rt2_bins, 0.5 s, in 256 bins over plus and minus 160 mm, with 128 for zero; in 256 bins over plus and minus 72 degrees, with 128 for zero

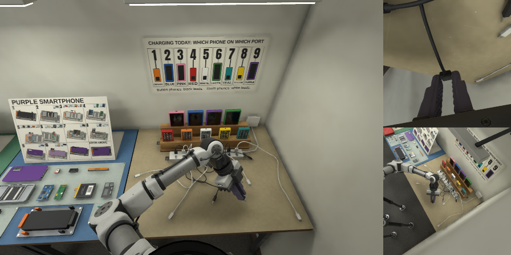R 561 -203 69, -39 -50 -77, 79 -61 0, 15. Base. Head -3 44. Camera 252 -4 722, 72 -3 -69, -5 -100 0

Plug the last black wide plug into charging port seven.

0 178 138 189 169 95 89 254 128 128 128 128 128
